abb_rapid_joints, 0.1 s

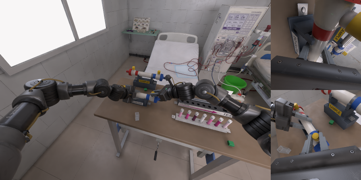R joints 65 31 -66 97 -46 -18 -105, 638 -42 114, 46 67 -57, 84 -54 4, 20. L joints 77 31 -96 95 -24 -26 23, 665 64 62, 61 -52 -60, 64 -12 76, 37. Torso joints 754. Base. Camera 131 10 578, 74 10 -66, 13 -99 0
T_ROB_R: MoveAbsJ [65.5,30.6,-65.6,96.7,-45.5,-17.8,-104.6], vmax, fine, tool0;
T_ROB_R: g_MoveTo 20.3;
T_ROB_L: MoveAbsJ [77.1,30.9,-95.7,95.5,-23.8,-26.2,23.0], vmax, fine, tool0;
T_ROB_L: g_MoveTo 37.0;
Set_torso [754.5];
Set_base [0.0,0.0,0.0];

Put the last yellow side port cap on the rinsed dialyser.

T_ROB_R: MoveAbsJ [64.6,30.1,-66.3,94.8,-44.9,-17.3,-106.1], vmax, fine, tool0;
T_ROB_R: g_MoveTo 0.3;
T_ROB_L: MoveAbsJ [76.8,30.6,-95.9,94.4,-24.1,-25.2,23.1], vmax, fine, tool0;
T_ROB_L: g_MoveTo 0.7;
Set_torso [753.6];
